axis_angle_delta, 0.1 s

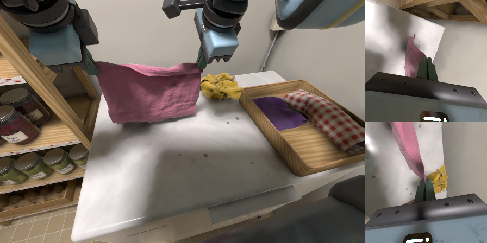R 551 -164 210, 47 0 -88, 88 -1 47, 2. L 542 86 237, 50 0 -86, 86 0 50, 2. Base. Camera 212 -21 390, 65 -18 -74, -26 -96 0

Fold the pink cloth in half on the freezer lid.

right position: -1.6 0.0 -1.6; rotation: -0.01 1.00 -0.01 1.8; gripper: 0.2
left position: -1.8 0.0 -1.9; rotation: -0.02 1.00 -0.02 1.8; gripper: 0.0
base: 0.0 0.0 0.0
